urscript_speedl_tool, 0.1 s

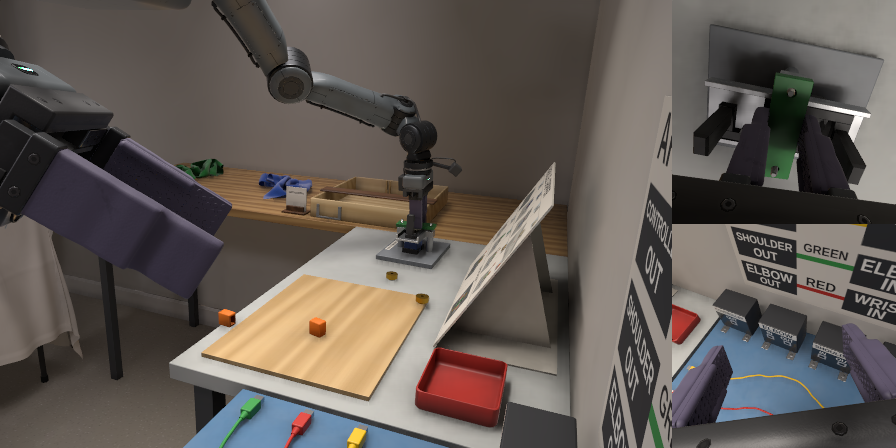R -72 85 267, 83 55 8, 15 -9 -98, 94. L 213 355 1255, 8 100 3, -42 6 -90, 27. Base. Camera 1263, 1 28 96, 100 -3 0

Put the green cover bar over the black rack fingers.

speedl(in_tool([0.000, 0.000, 0.000, 0.00, 0.00, 0.00]), a=5) # right
rq_move(0) # right
speedl(in_tool([0.005, -0.006, 0.000, -0.17, -0.14, 0.04]), a=5) # left
rq_move(255) # left
set_base([0.000, 0.000, 0.00])
